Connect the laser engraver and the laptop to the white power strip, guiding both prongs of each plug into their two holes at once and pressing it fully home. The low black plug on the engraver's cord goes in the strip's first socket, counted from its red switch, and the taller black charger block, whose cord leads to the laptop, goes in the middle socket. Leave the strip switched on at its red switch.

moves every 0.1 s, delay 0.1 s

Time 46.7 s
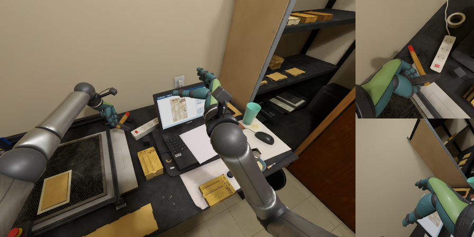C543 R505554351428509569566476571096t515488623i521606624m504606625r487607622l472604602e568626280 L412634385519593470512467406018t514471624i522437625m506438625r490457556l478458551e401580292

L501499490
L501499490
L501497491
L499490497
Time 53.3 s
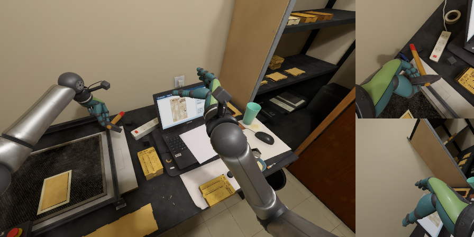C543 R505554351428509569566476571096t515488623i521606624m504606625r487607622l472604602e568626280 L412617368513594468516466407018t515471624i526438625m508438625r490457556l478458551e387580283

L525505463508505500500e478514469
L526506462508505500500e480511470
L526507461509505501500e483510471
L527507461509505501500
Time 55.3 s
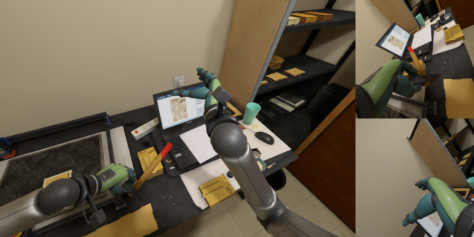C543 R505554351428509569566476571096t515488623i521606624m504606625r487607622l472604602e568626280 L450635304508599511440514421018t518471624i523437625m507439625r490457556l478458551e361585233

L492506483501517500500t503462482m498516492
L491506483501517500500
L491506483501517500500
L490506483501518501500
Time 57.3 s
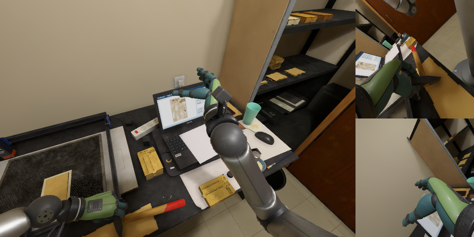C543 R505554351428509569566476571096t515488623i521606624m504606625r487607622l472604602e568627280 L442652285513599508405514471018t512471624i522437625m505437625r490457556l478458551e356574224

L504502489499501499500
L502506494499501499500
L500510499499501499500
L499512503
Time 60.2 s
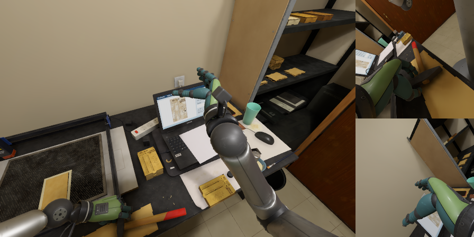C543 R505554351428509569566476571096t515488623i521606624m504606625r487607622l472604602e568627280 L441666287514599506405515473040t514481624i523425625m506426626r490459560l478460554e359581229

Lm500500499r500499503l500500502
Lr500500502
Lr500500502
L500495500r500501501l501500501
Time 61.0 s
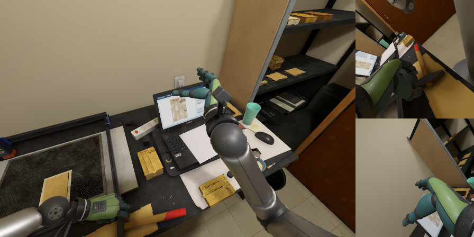C543 R505554351428509569566476571096t515488623i521606624m504606625r487607622l472604602e568627280 L441660287514599506405515473041t515481624i523425625m506425625r490460566l479460559e358578228

hold
hold
hold
L500486501500499500500t500506500i500494500m500494500
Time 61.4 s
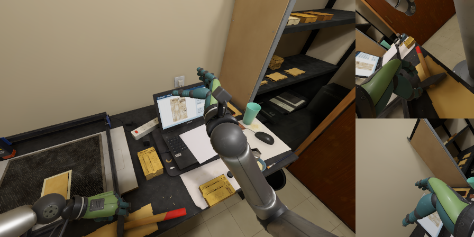C543 R505554351428509569566476571096t515488623i521606624m504606625r487607622l472604602e568627280 L441656287514599506405515473041t515481624i523425625m506425625r490460566l479461560e357576227

L500473503499498500500t500508500i500492500m500492500
L499476507499495499500
L498485513499492499500
L497491518498488498500
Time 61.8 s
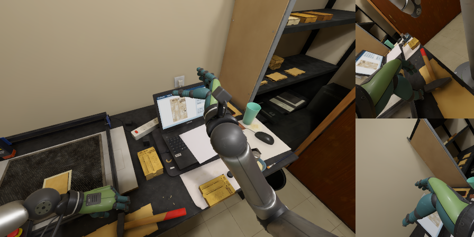C543 R505554351428508569566476571096t515488623i521606624m504606625r487607622l472604602e568627280 L441648288514599506406516469054t515488624i523418625m506418625r490460566l479461560e356573226

L497494522498485497500
L497495525498484497500
L497494526498484497500
L497494526497483497500
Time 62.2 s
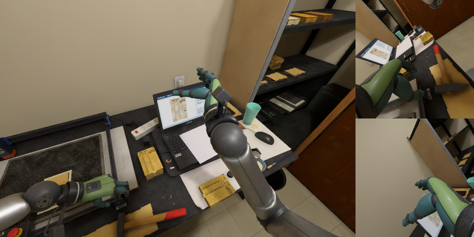C543 R505554351428509569566476571096t515488623i521606624m504606625r487607622l472604602e568627280 L440644299517598506417518447056t515489624i523418625m506418625r490460566l479461560e356573227

L496494526497482498500
L497494526498483498500
L497494526498483497500
L496495525497483497500
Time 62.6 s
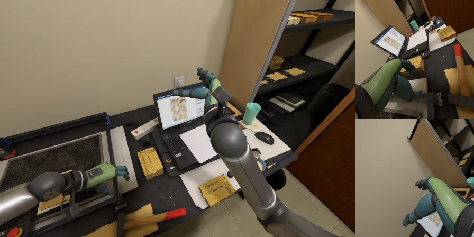C543 R505554351428509569566476571096t515488623i521606624m504606625r487607622l472604602e568627280 L438642311519598507434518427056t515489624i523418625m506418625r490460566l479461560e357576230

L497495525497483498500
L497494526498482497500
L497494525498482497500e506510511
L496494526497483497500
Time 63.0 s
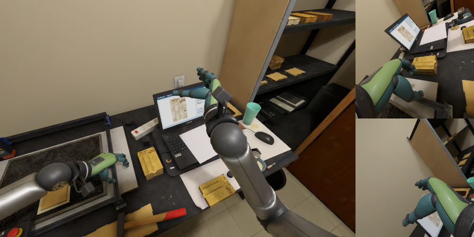C543 R505554351428509569566476571096t515488623i521606624m504606625r487607622l472604602e568627280 L437639322521597508456517412056t515489624i523418625m506418625r490460566l479461560e359581234

L497494526497483498500
L497494525498483498500
L497495525498483497500
L497495526498483497500
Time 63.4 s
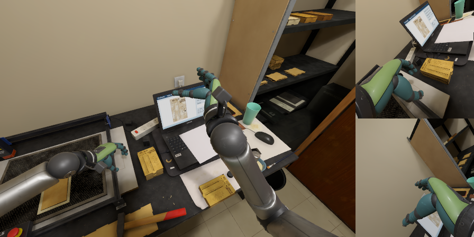C543 R505554351428509569566476571096t515488623i521606624m504606625r487607622l472604602e568627280 L435637333523597510481515403056t515489624i523418625m506418625r490460566l479461560e363586240

L497494526497483498500
L497494527498483497500
L496496527499483496500
L496498528499484495500
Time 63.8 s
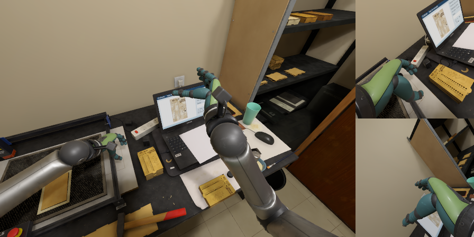C543 R505554351428509569566476571096t515488623i521606624m504606625r487607622l472604602e568627280 L434635344524596512504511401056t515489624i523418625m506418625r490460566l479461560e368592247

L496499530500484493500
L496501532502485492500
L495503532503486491500e515511513
L495503532504486490500e515510512
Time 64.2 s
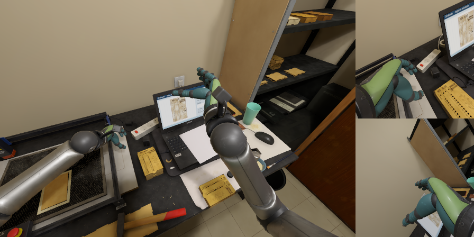C543 R505554351428509569566476571096t515488623i521606624m504606625r487607622l472604602e568627280 L432634359532593520531510406056t515489624i523418625m506417625r490460566l479461560e375598254

L495504532504486490500
L495505532504487490500
L495504532504487489500
L495504532504486489500
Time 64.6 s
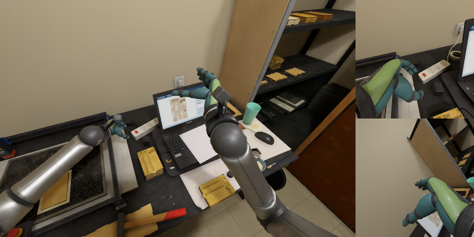C543 R505554351428509569566476571096t515488623i521606624m504606625r487607622l472604602e568627280 L430636373540586532551508415056t515489624i523418625m506417625r490460566l479461560e382603260

L496505532504486490500
L496505532504486490500
L495504532505487489500e524507517
L495504531504487490500e524504517
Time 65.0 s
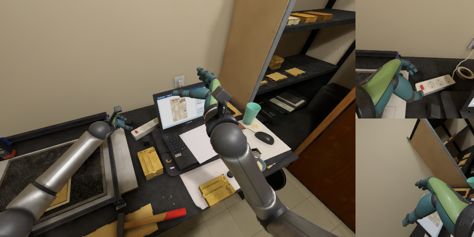C543 R505554351428509569566476571096t515488623i521606624m504606625r487607622l472604602e568627280 L428638388546576546569502427056t515489624i523418625m506417625r490460566l479461560e393608266

L496505531504487490500e527503519
L497506529504488491500e526502518
L497508526503490493500
L497515525502493496500
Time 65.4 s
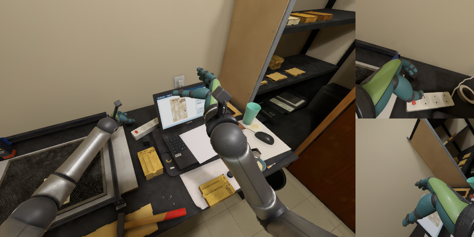C543 R505554351428509569566476571096t515488623i521606624m504606625r487607622l472604602e568627280 L426640402547566558581495441056t515489624i523418625m506417625r490460566l479461560e404609274

L498523524501496497500
L498523519
L498520514
L499512508
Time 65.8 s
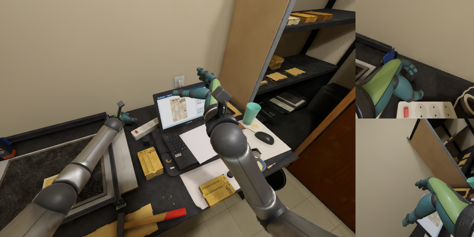C543 R505554351428509569566476571096t515488623i521606624m504606625r487607622l472604602e568627280 L425649411547564561583492445056t515489624i523418625m506417625r490460566l479461560e414607283

hold
hold
hold
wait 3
L500506504500499500500t500505500i500495500m500495500
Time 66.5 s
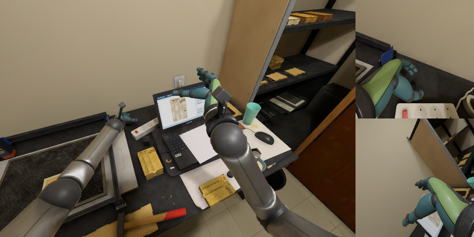C543 R505554351428509569566476571096t515488623i521606624m504606625r487607622l472604602e568627280 L425651412546564561583493445056t515489624i523418625m506417625r490460566l479461560e417605285

L499511507t500509500i500491500m500491500
L500514506
L499515503
L500515501
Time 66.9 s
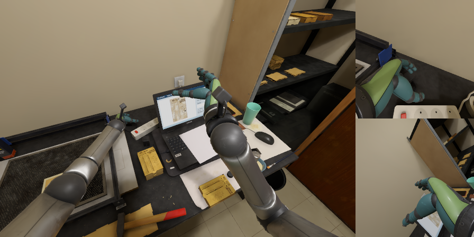C543 R505554351428509569566476571096t515488623i521606624m504606625r487607622l472604602e568627280 L425655414546564562584493446071t515496624i523410625m506410625r490460566l479461560e421603288

L500514500
L500508497499503500500
L501502494499506499500
L502501491498509498500
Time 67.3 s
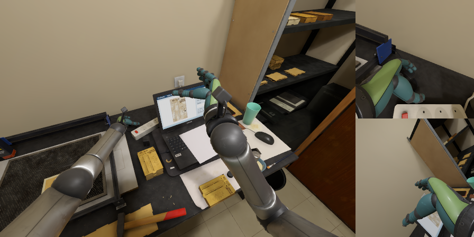C543 R505554351428509569566476571096t515488623i521606624m504606625r487607622l472604602e568627280 L425660414546564562583493445074t515498624i523409625m507409625r490460566l479461560e424601291

L502501489497510498500
L503501489497511498500
L503501489497511498500m499502501
L503501489497511498500m498503501
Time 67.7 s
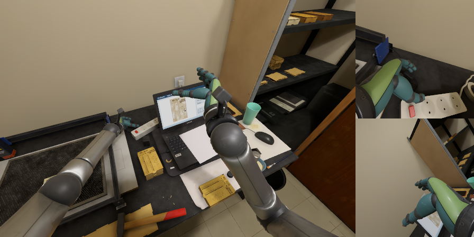C543 R505554351428508569566476571096t515488623i521606624m504606625r487607622l472604602e568627280 L426660410556564552574489433075t515498624i523409625m507407625r490460566l479461560e416602287

L503501489497511498500
L502502489497511497500m498504500
L503502490497512497500
L502502490497511498500m497503500
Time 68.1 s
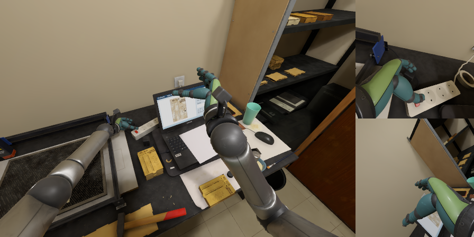C543 R505554351428508569566476571096t515488623i521606624m504606625r487607622l472604602e568627280 L428659405566564540562485423075t515498624i523409625m507408625r490460566l479461560e411602285

L502500492497509498500
L502491495
L502483497e484495496
L500486499m501500500
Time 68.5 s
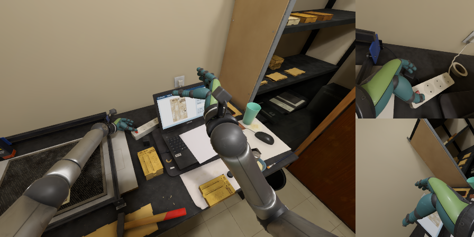C543 R505554351428509569566476571096t515488623i521606624m504606625r487607622l472604602e568627280 L429657402572563530551481416074t515498624i523409625m505410625r490460566l479461560e409601285

Lm501498500
Lm501498500
L500499500m501499500
hold
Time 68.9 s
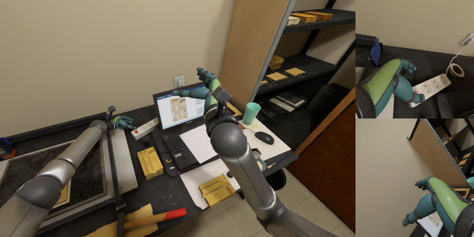C543 R505554351428509569566476571096t515488623i521606624m504606625r487607622l472604602e568627280 L429654402572563530551481416074t515498624i523409625m506409625r490460566l479461560e406600284

L500500500
Lt500496500i500504500m500503500
L499501500500497501500t500494500i500506500m500505500
L498501501500494502500t500494500i500506500m500505500
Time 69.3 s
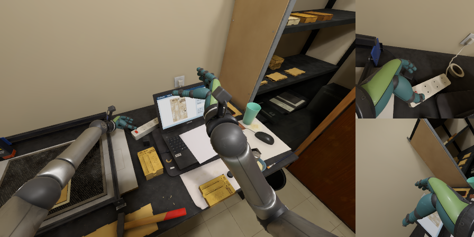C543 R505554351428509569566476571096t515488623i521606624m504606625r487607622l472604602e568627280 L429654402571563530552481417070t515496624i523411625m506410625r490460566l479461560e406600284

L498501501501490503500t500495500i500505500m500505500
L498501501501487503500t500494500m500502499
L498501501501485504500t501482499i500509500m500508499r500499498l500499498
L497500503501483505500t500496500i500503500m500502500r500499500l500499500
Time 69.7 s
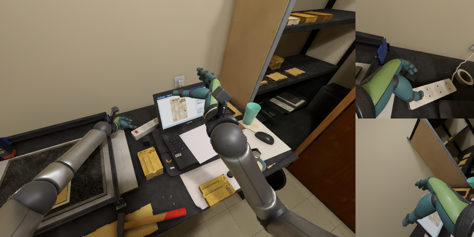C543 R505554351428508569566476571096t515488623i521606624m504606625r487607622l472604602e568627280 L427655403562566541566484426057t515488624i523417625m506416625r490460566l479461560e404601282

L497500503502483505500t500504500i500498500r500500501l500500501
L496500503502482505500i500496500
L495502503501482505500m500499500
L496501504501482505500e520505505
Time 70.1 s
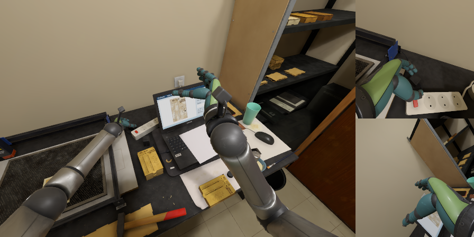C543 R505554351428509569566476571096t515488623i521606624m504606625r487607622l472604602e568627280 L425655404544569557583491445055t515488624i523418625m506418625r490460566l478461560e409607280

L497501503501483505500e519502507
L498500503502485504500
L497501502501488503500
L498501502501492503500
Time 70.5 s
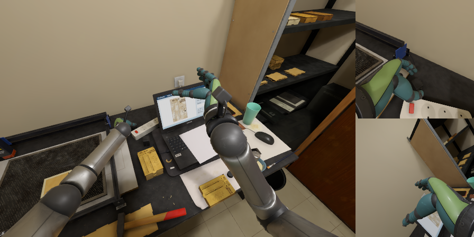C543 R505554351428509569566476571096t515488623i521606624m504606625r487607622l472604602e568627280 L423655406525570566594498466056t515489624i523418625m506417625r490460566l478461560e417608283

L499500501500496502500
hold
L500500500
hold
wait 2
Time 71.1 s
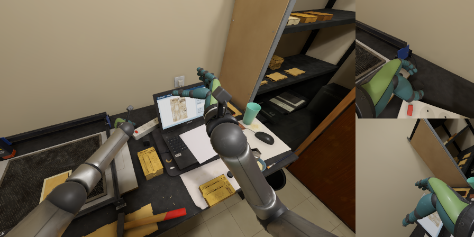C543 R505554351428509569566476571096t515488623i521606624m504606625r487607622l472604602e568627280 L422655406520571568596500471056t515489624i523418625m506417625r490460566l478461560e420608284

hold
L501506505499500500500
L501513509498501500500
L502517508498502501500
L501518504498501501500
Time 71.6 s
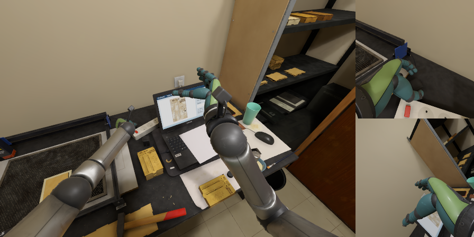C543 R505554351428509569566476571096t515488623i521606624m504606625r487607622l472604602e568627280 L422659409521572566596500470056t515489624i523418625m506417625r490460566l478461560e423606287

L500516503
L500513501
L500507500
hold
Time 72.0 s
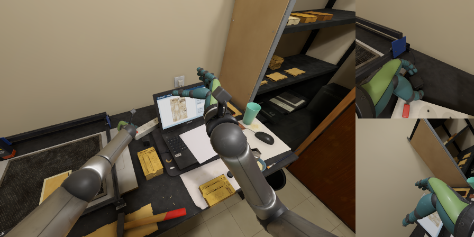C543 R505554351428509569566476571096t515488623i521606624m504606625r487607622l472604602e568627280 L423665410521573565595500470056t516489624i523418625m506417625r490460566l478461560e430602291

Lt498501500
hold
Lt498496500i500503500m500503500
Lt499494500i500505500m500505500
Li500505500
Lt499496500i500505500m500505500
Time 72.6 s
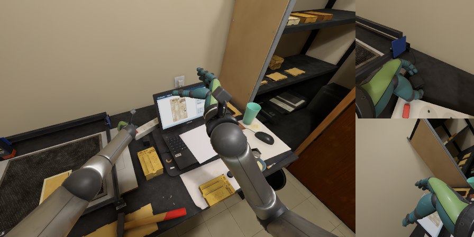C543 R505554351428509569566476571096t515488623i521606624m504606625r487607622l472604602e568627280 L423666409521573565595500470050t516486624i523420625m506420625r490460566l478461560e430602291

Lt500496500i500505500m500505500
Li500505500m500505500
Lt500496500i500501500m500505500
Lt500501500i500499500m500505500
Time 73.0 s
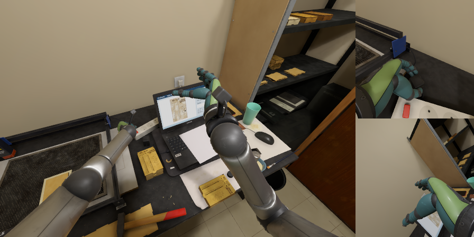C543 R505554351428509569566476571096t515488623i521606624m504606625r487607622l472604602e568627280 L423666409521573565595500470041t515482624i524425625m506426625r490460566l478461560e430602291

Lm500505500
L500500500t500492499i500505499m500503499l501500499
Lt502475495i499512498m500508497r500500497l501500497
Lt503463488i498518496m499514494
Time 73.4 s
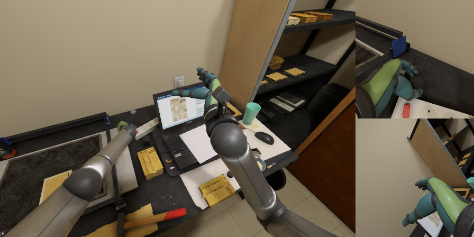C543 R505554351428509569566476571096t515488623i521606624m504606625r487607622l472604602e568627280 L423666409521573565595500470041t515483624i524425625m506430625r490460566l478461560e430602291

Lt504463487i498518496m499517493r500500497l501500497
Lt504463486i498520495m499519493r500500497l501500497
L500498500t504463486r500500497
L500486500t504462485i498521494m499520492r500500497l500500498
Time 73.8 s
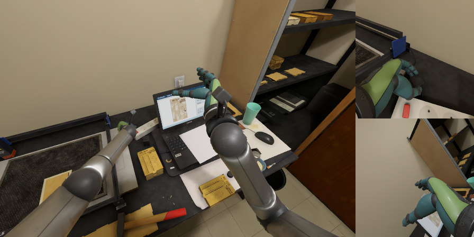C543 R505554351428509569566476571096t515488623i521606624m504606625r487607622l472604602e568627280 L423666409521573565595500470035t515478624i523427625m506429625r490460563l479461556e430602291

L500473500i498522494r500500497l500500498
L500468499500502500500
L503470499500504500500t504462485m500521492r499499498l500499498
L505479498500506500500e482502493
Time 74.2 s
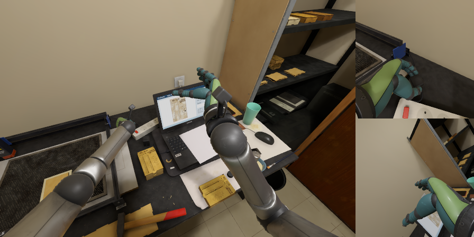C543 R505554351428508569566476571096t515488623i521606624m504606625r487607622l472604602e568627280 L423656409521573565595500469035t515478624i523427625m506429625r491460559l479461553e424604288

L508488497500509500500
L510495496500512500500t505461485i498522494r500499499l500499499
L513498495501515500500
L514499495501517500500
